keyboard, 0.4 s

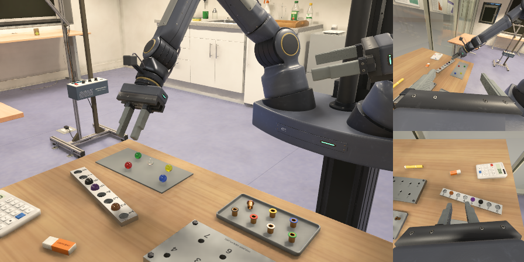R -161 306 747, -31 70 -64, -89 2 45, 31. L 229 128 636, -90 28 35, 35 -5 94, 110. Camera 447, 0 37 93, 100 0 0

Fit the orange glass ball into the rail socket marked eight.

R> a4 f41 s75 i6 e3 l3 L> d1 s1
